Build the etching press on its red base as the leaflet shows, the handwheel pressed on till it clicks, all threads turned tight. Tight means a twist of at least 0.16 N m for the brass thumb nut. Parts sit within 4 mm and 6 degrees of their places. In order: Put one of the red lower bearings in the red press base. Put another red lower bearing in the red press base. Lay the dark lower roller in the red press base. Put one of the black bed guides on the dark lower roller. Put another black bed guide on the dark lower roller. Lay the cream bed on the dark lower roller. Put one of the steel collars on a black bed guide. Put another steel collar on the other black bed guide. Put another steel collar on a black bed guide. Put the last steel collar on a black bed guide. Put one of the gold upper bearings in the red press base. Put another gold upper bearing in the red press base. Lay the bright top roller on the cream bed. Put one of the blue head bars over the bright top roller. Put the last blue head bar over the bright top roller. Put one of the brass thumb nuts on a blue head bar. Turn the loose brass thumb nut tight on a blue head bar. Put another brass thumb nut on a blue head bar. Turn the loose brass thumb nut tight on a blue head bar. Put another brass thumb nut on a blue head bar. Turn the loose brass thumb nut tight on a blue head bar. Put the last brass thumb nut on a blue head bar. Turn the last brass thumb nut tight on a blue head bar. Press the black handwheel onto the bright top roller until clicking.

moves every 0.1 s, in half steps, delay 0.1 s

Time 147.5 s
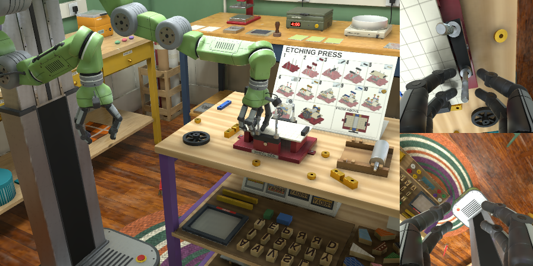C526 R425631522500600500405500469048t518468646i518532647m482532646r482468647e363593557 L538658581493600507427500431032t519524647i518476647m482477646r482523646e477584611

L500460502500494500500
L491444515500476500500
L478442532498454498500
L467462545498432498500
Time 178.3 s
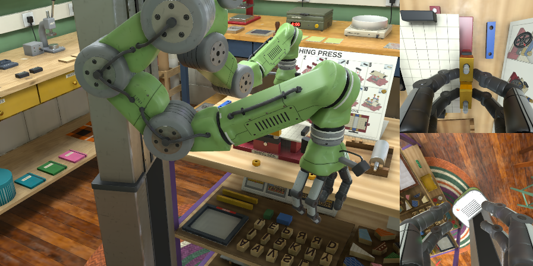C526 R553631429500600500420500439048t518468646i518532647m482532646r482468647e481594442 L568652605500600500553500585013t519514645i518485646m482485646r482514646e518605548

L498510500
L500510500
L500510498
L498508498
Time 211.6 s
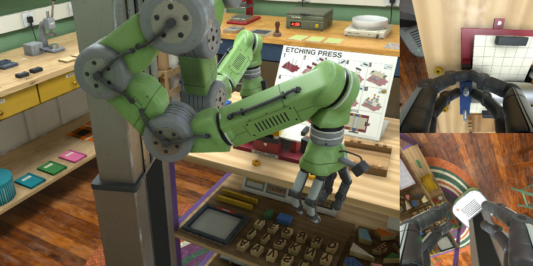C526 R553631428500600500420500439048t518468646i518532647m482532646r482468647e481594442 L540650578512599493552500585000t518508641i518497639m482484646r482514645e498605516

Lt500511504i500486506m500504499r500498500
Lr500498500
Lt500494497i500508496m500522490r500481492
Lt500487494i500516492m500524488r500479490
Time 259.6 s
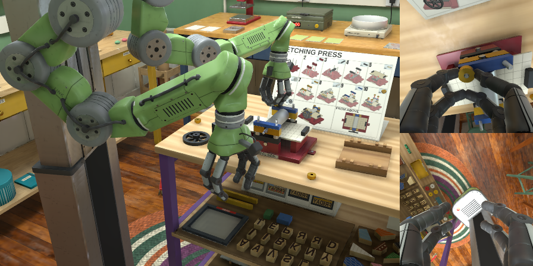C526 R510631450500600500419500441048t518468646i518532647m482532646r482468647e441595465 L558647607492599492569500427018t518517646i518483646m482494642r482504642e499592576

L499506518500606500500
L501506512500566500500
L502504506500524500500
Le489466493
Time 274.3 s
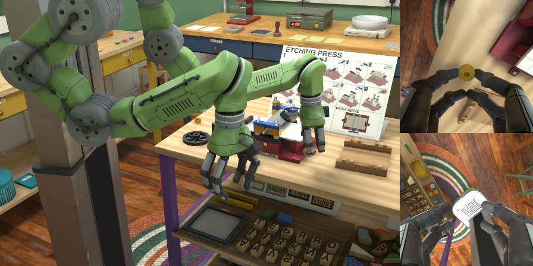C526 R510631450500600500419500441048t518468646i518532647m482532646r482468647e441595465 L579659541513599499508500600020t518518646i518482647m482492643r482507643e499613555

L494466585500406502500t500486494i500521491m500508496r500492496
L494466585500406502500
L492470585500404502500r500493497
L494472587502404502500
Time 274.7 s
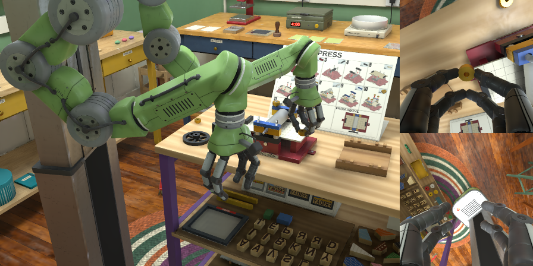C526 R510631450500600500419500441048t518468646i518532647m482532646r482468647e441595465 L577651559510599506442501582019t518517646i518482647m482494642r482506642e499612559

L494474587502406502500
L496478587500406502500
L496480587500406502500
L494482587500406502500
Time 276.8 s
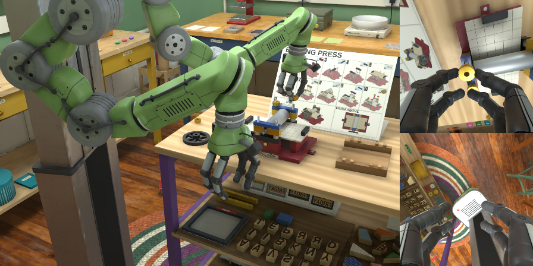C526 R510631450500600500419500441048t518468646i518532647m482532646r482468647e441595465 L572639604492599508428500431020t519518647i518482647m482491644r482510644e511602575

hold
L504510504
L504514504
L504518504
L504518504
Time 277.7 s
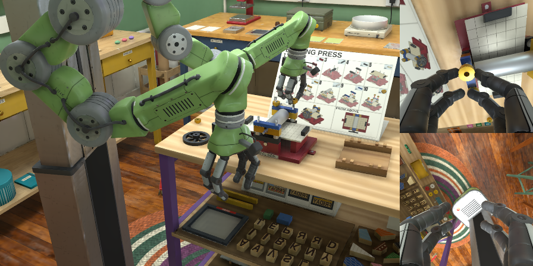C526 R510631450500600500419500441048t518468646i518532647m482532646r482468647e441595465 L572642605492599508428500431020t519518647i518482647m482491644r482510644e510604575

L504518504
L506518502
L506518502
L504518504
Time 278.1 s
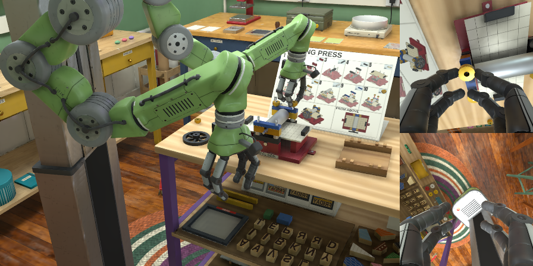C526 R510631450500600500419500441048t518468646i518532647m482532646r482468647e441595465 L572644605492599508428500431020t519518647i518482647m482491644r482510644e510605575

L504516504
hold
Lt500491497i499510497m500501500r500499500
Li499511496m500502499r500498499
Lt500492497i499509497m500499500r500500499
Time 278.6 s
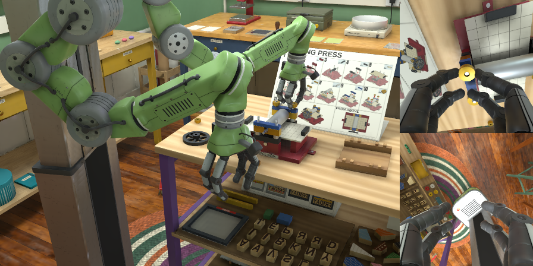C526 R510631450500600500419500441048t518468646i518532647m482532646r482468647e441595465 L572645605492599508428500431020t519518647i518482647m482491644r482509644e510606575

L504510504500502500500t500488496i499515495m500505498r500495498
L506510504500508502500t500483493i499523491m500512495r500489495
L508508505500534502500t500480491i499526488m500515492r500485493
L515508509500574500500t500479490i499529486m500516491r500484491
L519508509500602500500t500477489i499532484m500518490r500482490
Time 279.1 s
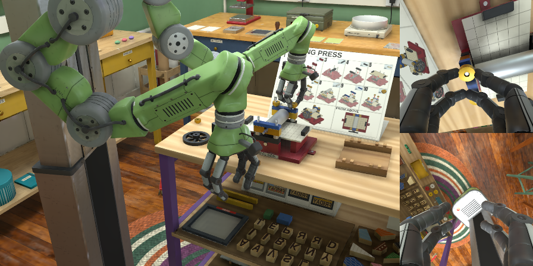C526 R510631450500600500419500441048t518468646i518532647m482532646r482468647e441595465 L572646605493599509420500439019t519517646i518483647m482494642r482506642e510606575

L521508507500610500500i499532484
L520508503500612500500i499532484
L520506501500612500500i499532484
L520508497500612500500
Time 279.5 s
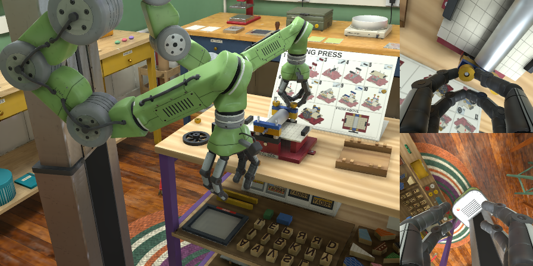C526 R510631450500600500419500441048t518468646i518532647m482532646r482468647e441595465 L576646606502599511401500514018t519517646i518483647m482495642r482505642e507606574

L518508493500612500500
L515506491500612500500
L513506489500610500500
L509506487500612500500
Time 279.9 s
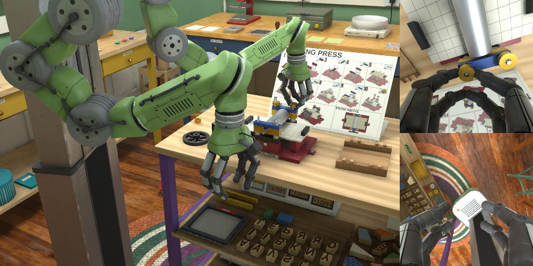C526 R510631450500600500419500441048t518468646i518532647m482532646r482468647e441595465 L579646604510599506445500583018t519517646i518483647m482495642r482505642e506606575

L505506486500612500500
L503506486500612500500
L499506486500612500500
L495506488500612500500
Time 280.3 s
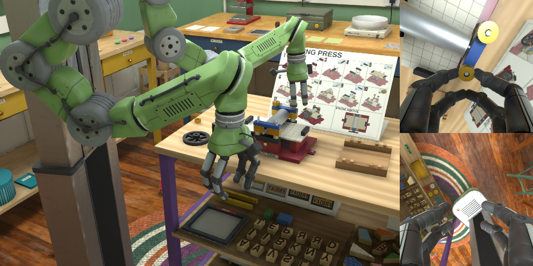C526 R510631450500600500419500441048t518468646i518532647m482532646r482468647e441595465 L579646600511599497525500597018t519517646i518483647m482495642r482505642e505604575

L493506490498612500500
L491506493498612500500
L490506497500612500500
L488506499500612500500
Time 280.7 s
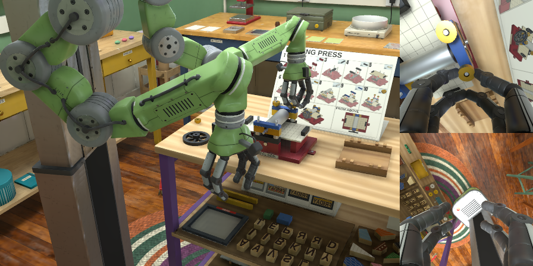C526 R510631450500600500419500441048t518468646i518532647m482532646r482468647e441595465 L578646597506599490584500555018t519517646i518483647m482495642r482505642e506600576

L488506503500612500500
L488506507500612500500
L489506509500612500500
L491506513500612500500
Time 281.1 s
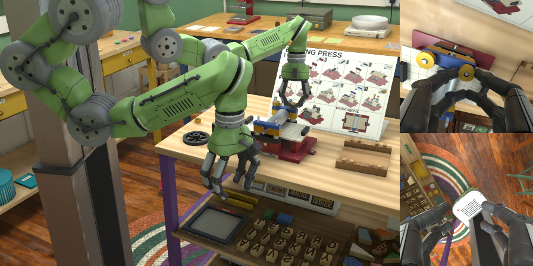C526 R510631450500600500419500441048t518468646i518532647m482532646r482468647e441595465 L574646597497599488597500475018t519517646i518483647m482495642r482505642e508595576

L493506515500612500500
L497506516500610502500
L499506518500612502500
L503506516500588500500
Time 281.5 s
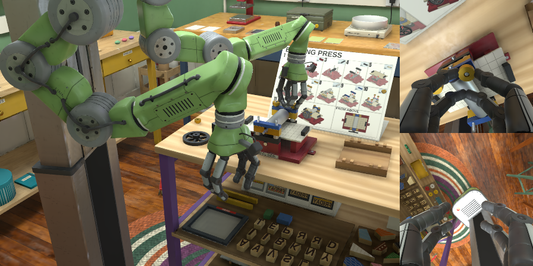C526 R510631450500600500419500441048t518468646i518532647m482532646r482468647e441595465 L571646599489599496537500407018t519517646i518483647m482495642r482505642e508589576

L505506510500542500500
hold
Lt499480491i500528487m500514493r500486493
Lt499483493i500524490m500510495r500490495
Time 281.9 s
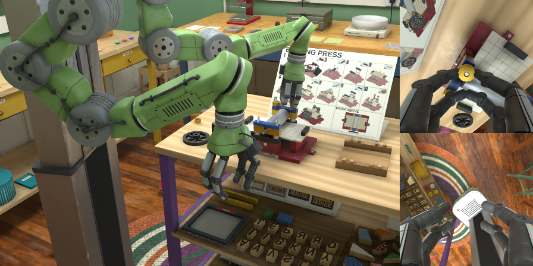C526 R510631450500600500419500441048t518468646i518532647m482532646r482468647e441595465 L570646601488599501497500400018t519517646i518483647m482495642r482505642e508587575

Lt500491497i500513496m500505498r500495498
L506506502500496500500t501500500i500501500m500501500r500499500
L506506502500488500500t501501500i500499500m500499500r500501500
L506506500500474500500t500501500i500499500
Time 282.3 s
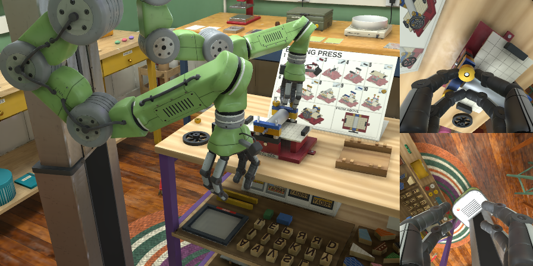C526 R510631450500600500419500441048t518468646i518532647m482532646r482468647e441595465 L570646601488599501499500400020t519518647i518482647m482494643r482506643e508588575

L508506495500448500500t500501499i500499499m500499499r500502499
L509506491498416500500t500501499i500498499m500498499
L511506489498396500500t500507499i500493499m500488502r500512502
L511506489500390500500t500507500m500486503r500514503
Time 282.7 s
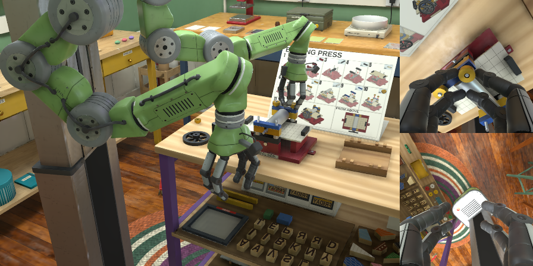C526 R510631450500600500419500441048t518468646i518532647m482532646r482468647e441595465 L571646600489599496537500407025t519521646i518480647m482492642r482508642e509589576

L513506491500388502500t500503500i500496500m500487503r500513503
L516506495500388500500m500492502r500508502
L518504499500390500500t500499501m500495502r500505502
L520504501500390500500m500497501
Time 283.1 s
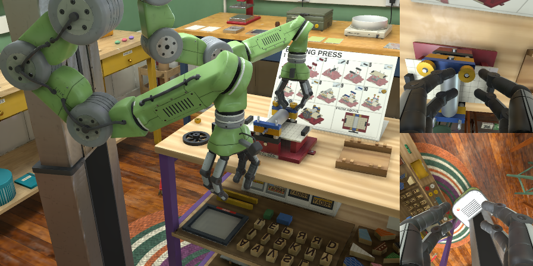C526 R510631450500600500419500441048t518468646i518532647m482532646r482468647e441595465 L573646597496599489594500465035t519526646i518474646m482478645r482522645e508595576

L520506505500388500500
L519506507500388500500r500501500
L517506509500388500500
L515506511500388500500
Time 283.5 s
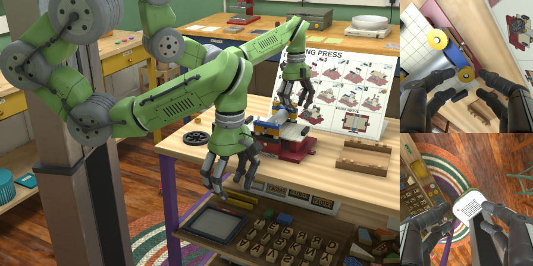C526 R510631450500600500419500441048t518468646i518532647m482532646r482468647e441595465 L577646598505599490589500546035t519526647i518474646m482475647r482525647e506601576

L513506513500388500500
L509504515500390500500
L507504518500390500500
L505506518500388500500
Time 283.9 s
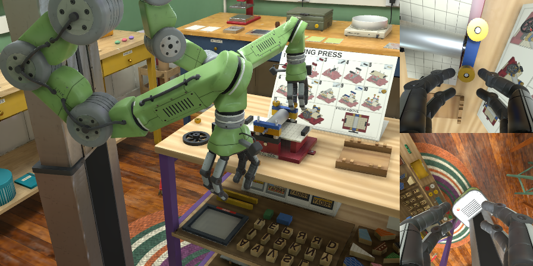C526 R510631450500600500419500441048t518468646i518532647m482532646r482468647e441595465 L579646600511599497526500597035t519526647i518474646m482475647r482525646e505605575

L501506516500388500500
L497506514500388500500
L495506514500388500500
L493506513500390500500
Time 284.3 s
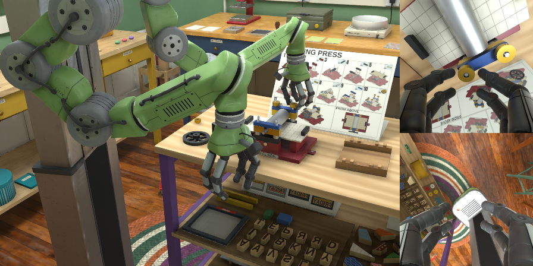C526 R510631450500600500419500441048t518468646i518532647m482532646r482468647e441595465 L579646604510599507445500584035t519526647i518474646m482475647r482525646e505607574

L491506509500390500500
L490504507500388500500
L490506505500388502500
L490506501500390502500
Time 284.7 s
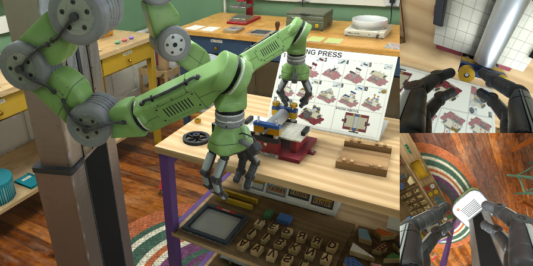C526 R510631450500600500419500441048t518468646i518532647m482532646r482468647e441595465 L576646605502599512401500515035t519526647i518474646m482475647r482525646e507607574

L490506497500390500500
L492506495500388500500
L496508496500414500500
L502508500500458500500
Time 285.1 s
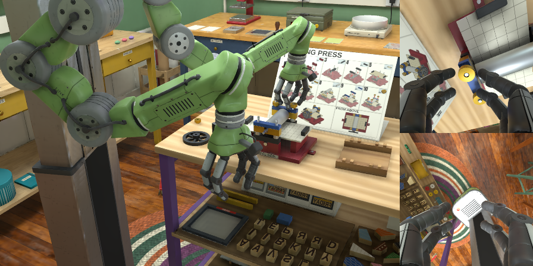C526 R510631450500600500419500441048t518468646i518532647m482532646r482468647e441595465 L572646604492599509423500437035t519526647i518474646m482475647r482525646e510607575

hold
hold
hold
hold
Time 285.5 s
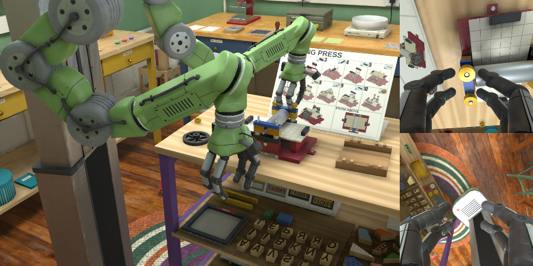C526 R510631450500600500419500441048t518468646i518532647m482532646r482468647e441595465 L572646604491599508436500424035t519526647i518474646m482475647r482525646e510607575

hold
L504508502
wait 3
L504508504500502500500t500494500i500505500m500505500r500495500
L506508504500506500500t500488500i500510500m500511500r500489500
L506506504500518502500t500487499i500511500m500512500r500488500
